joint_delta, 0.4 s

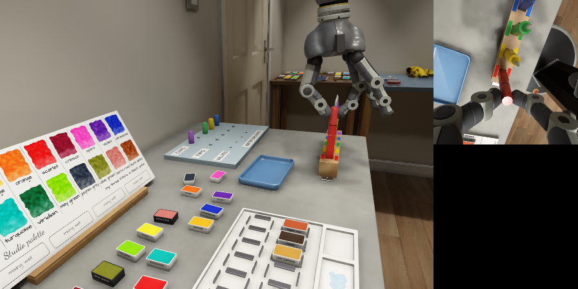R joints -91 29 -51 136 26 42 126, 306 234 151, -6 -8 -100, -59 -80 9, 9, tips 0 -16 174, 30 94 176, 0 16 177, -30 95 176. Torso joints 829. Base. Camera -135 738 302, 84 -42 -34, -46 -89 -4

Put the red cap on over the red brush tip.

R522518525501531481484491t500528485i500500500m500455472r500500500 B500500500
